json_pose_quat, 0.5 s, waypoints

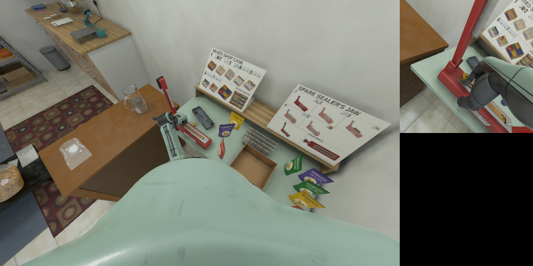R 654 74 839, 0 0 -100, 83 -56 0, 23, tips 20 25 149, 20 81 149, 8 52 90, -13 49 79. Camera 95 -11 1645, 51 -6 -86, -12 -99 0
{"arm": {"position": [0.654, 0.074, 0.839], "rotation": [0.001, 0.883, 0.470, 0.000], "gripper": 0.023, "thumb": [0.020, 0.025, 0.149], "index": [0.020, 0.081, 0.149], "middle": [0.008, 0.052, 0.090], "ring": [-0.013, 0.049, 0.079]}}

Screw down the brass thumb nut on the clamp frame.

{"arm": {"position": [0.680, 0.092, 0.837], "rotation": [0.000, 0.880, 0.475, -0.001], "gripper": 0.025, "index": [0.019, 0.087, 0.150], "middle": [0.008, 0.053, 0.089]}}
